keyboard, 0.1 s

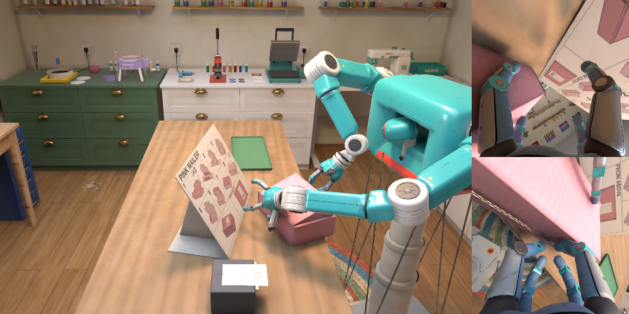R 279 684 1174, -59 81 3, -23 -20 95, 21, tips 0 -18 123, 17 0 123, 0 17 123, -17 0 123. L 92 689 1106, -41 48 77, -81 18 -55, 123, tips 0 66 123, 65 0 123, 0 -70 122, -66 0 123. Base. Camera 773, 0 43 90, 100 -1 0

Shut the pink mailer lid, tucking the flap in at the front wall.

R> f1 L> a1 x15 middle 0 3 0
